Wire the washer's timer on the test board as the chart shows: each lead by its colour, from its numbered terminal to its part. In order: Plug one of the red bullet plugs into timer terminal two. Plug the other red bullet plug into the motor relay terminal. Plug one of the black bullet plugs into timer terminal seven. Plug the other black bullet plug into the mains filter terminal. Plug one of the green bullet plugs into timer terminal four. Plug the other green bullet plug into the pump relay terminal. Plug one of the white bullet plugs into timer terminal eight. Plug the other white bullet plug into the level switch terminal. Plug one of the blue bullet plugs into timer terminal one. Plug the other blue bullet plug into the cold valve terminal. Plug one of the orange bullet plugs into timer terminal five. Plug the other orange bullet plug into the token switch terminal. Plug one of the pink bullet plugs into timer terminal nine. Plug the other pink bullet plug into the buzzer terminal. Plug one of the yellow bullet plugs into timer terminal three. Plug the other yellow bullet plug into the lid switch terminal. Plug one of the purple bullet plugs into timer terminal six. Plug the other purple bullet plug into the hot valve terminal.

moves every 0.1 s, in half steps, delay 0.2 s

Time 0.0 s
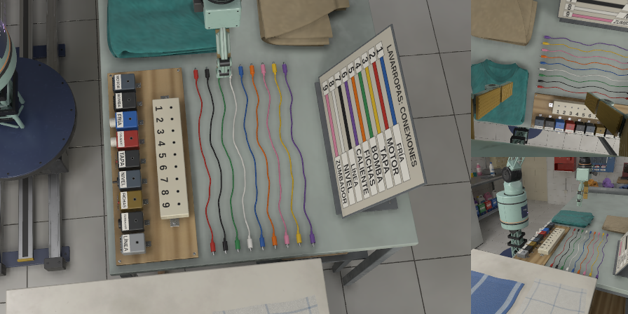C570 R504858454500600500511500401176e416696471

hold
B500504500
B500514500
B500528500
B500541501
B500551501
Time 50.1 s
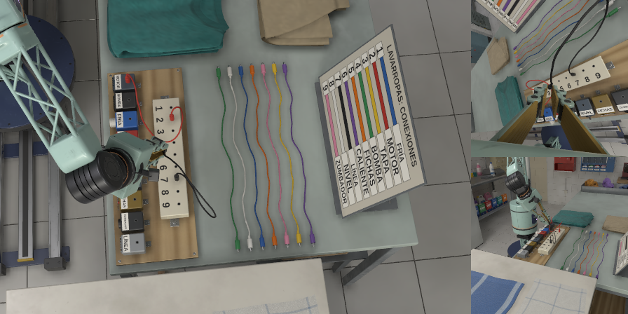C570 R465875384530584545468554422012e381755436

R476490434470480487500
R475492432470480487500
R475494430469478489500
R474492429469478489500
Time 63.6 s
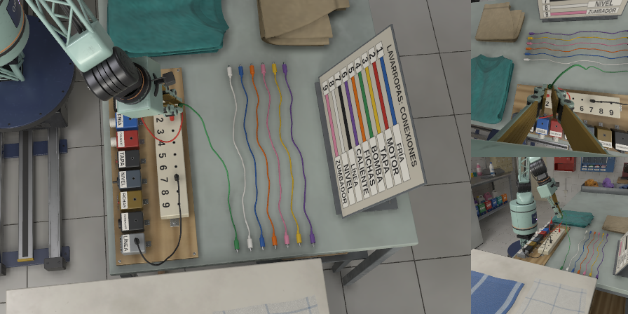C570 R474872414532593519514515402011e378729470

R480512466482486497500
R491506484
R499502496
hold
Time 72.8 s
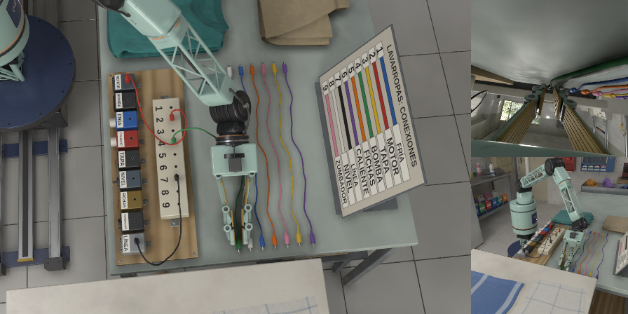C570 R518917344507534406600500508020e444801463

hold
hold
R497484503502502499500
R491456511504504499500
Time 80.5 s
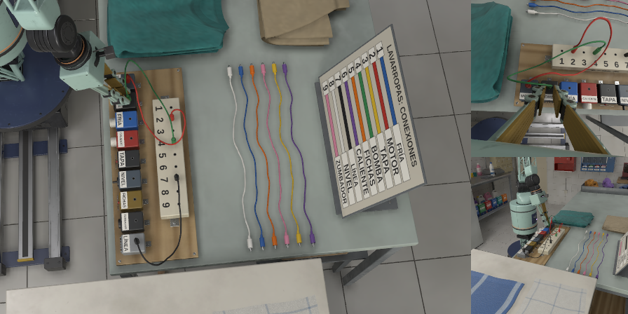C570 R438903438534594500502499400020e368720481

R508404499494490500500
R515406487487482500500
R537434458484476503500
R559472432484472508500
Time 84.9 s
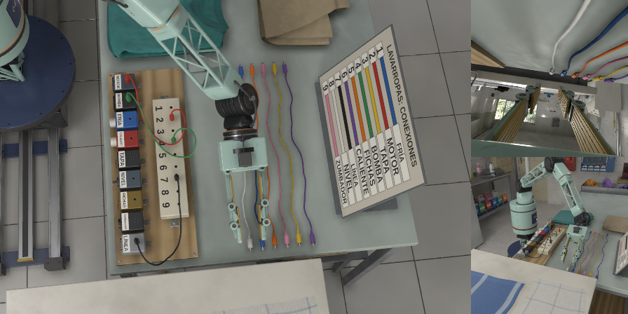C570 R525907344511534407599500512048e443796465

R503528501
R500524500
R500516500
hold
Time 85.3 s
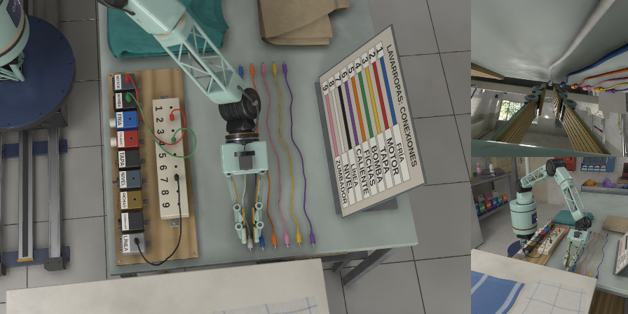C570 R526915344509534406600500509020e446803464

R500502500
hold
R500502500501500502480
hold
hold
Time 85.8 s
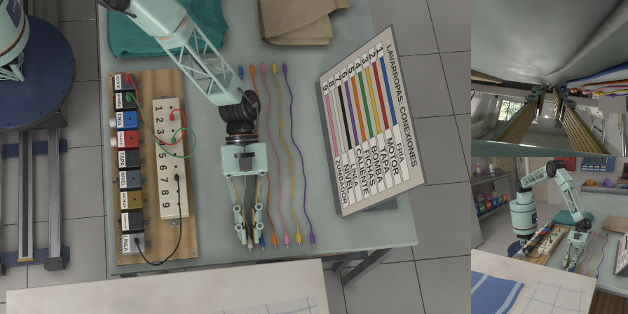C570 R526917344509534406600500509020e446804464

hold
R497500499502500499500
hold
R496484501502502499500
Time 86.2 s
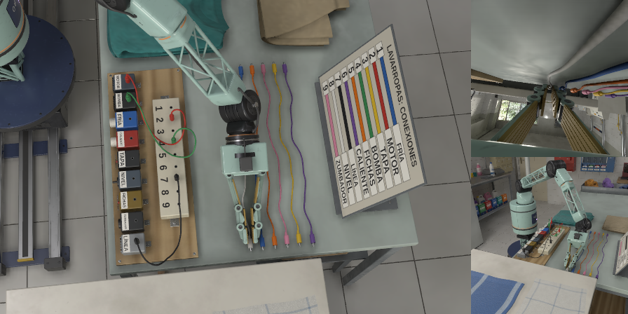C570 R526917344509534406600500509012e446804464

R496454508503508497500
R489428512509516495500
R483424518515526493500
R477432520521532493500
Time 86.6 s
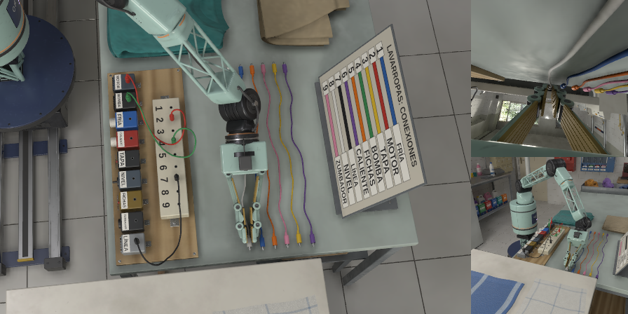C570 R525911345506535407600498506011e444798466

R476440523523532492500
R473448522526530489500
R473456522528526489500
R470462518530524488500
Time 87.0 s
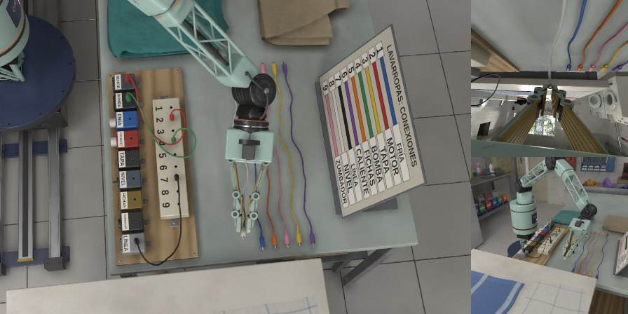C570 R520897349491548413599492485011e441789469

R470468518532522489500
R468472517534520489500
R467474515534520487500
R466476513535518486500
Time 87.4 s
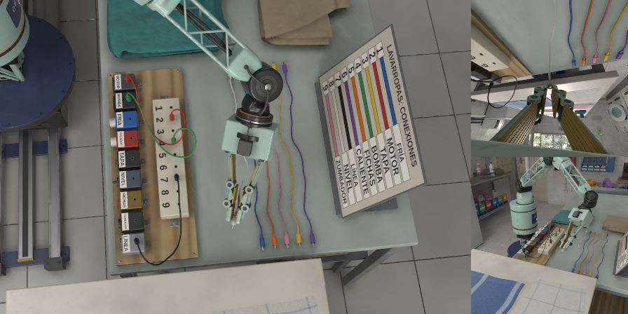C570 R514890354483566427594489468011e435781467

R466478513535516486500
R466482513537514485500
R464484512537512484500
R462486513537510484500
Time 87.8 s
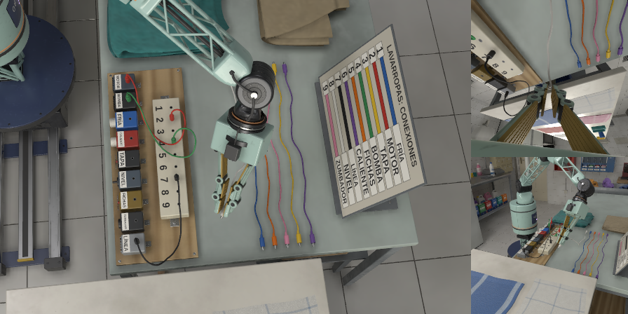C570 R507885357482582446588489454011e427775462

R461488511537510484500
R464488512539510483500
R461490511538510481500
R460492511537508479500
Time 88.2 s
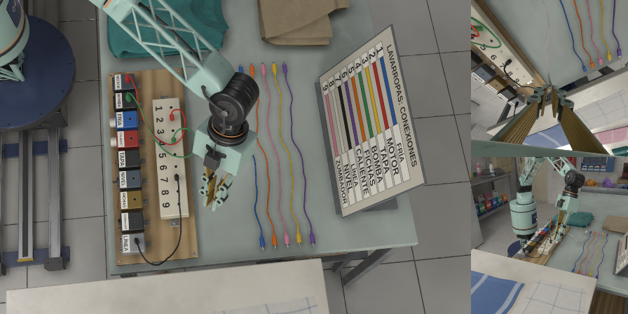C570 R500882359488593465584490446011e420770457

R456492513537508479500
R456494515537508479500
R454496515537508479500
R453498518535508480500
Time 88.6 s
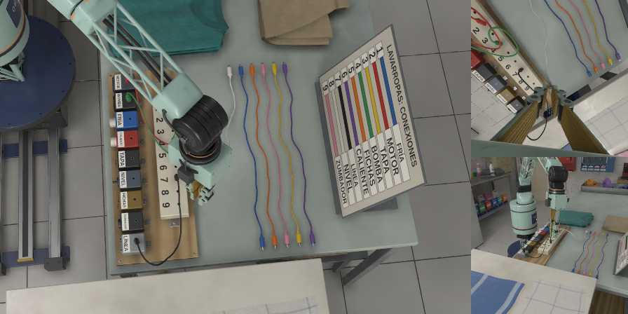C570 R491880362502600492579493438011e405764447

R451500518535508478500
R450506521534508480500
R450512521530508484500
R462512519521504489500
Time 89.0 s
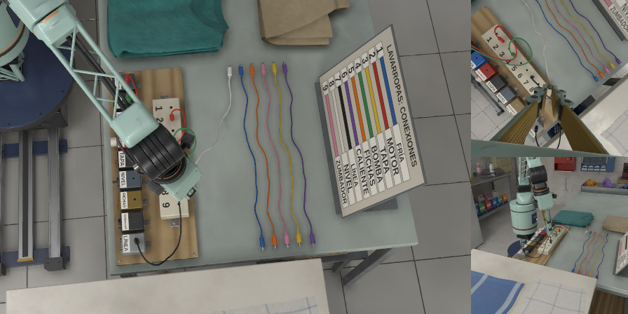C570 R481880366517598513574496433011e393760440

R480506511
hold
hold
R502500499501500502500
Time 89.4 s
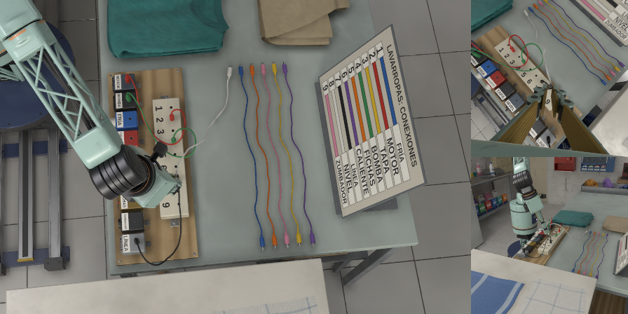C570 R475882369525594524572499430011e388759437

R500500500
hold
hold
hold
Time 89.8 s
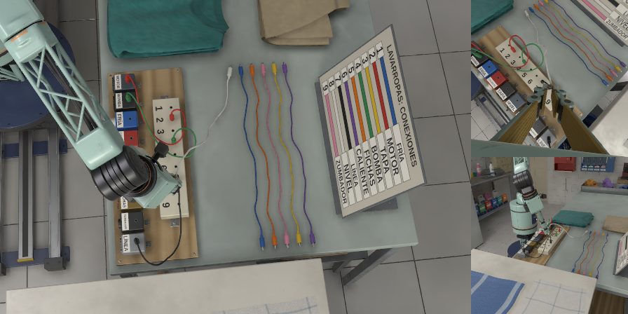C570 R475882369524594525572500431011e389760437

hold
R492518501
R486536503
R482548502
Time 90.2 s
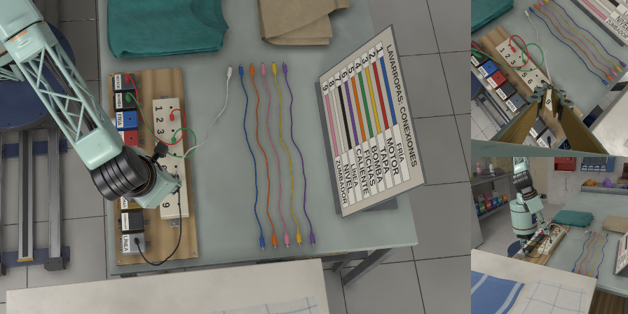C570 R475882369524594525572500431011e389760436

R482544502
R488540502
R496536501
R508530497
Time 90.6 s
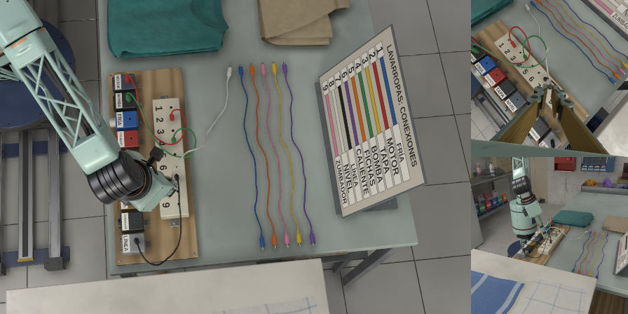C570 R471891370524594525572500430011e388761435

R516526497
R518524498
R518524498
R512516498
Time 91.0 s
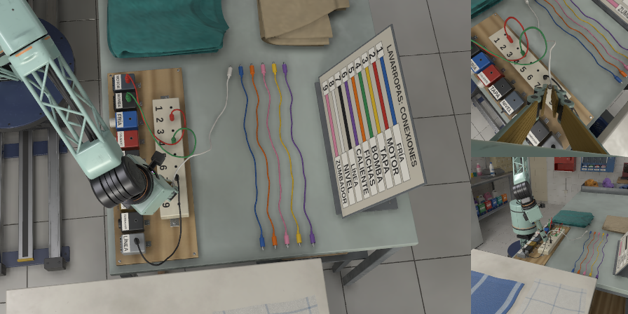C570 R473898369523594525572501431011e391765433

R504510499
R498506501
R500510500
R500514500
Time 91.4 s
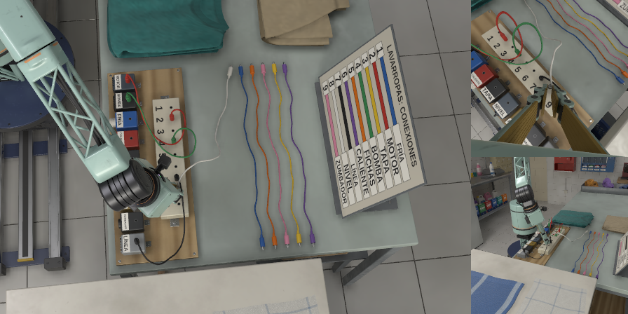C570 R475901369524594525572500431011e392767432

R500516500
R500522500
R501524502
R501524502
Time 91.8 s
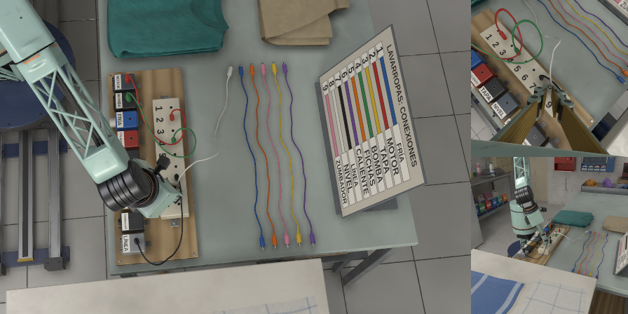C570 R475902369524594525572500430011e392768432

R501516502
R500508500
R500500500
hold
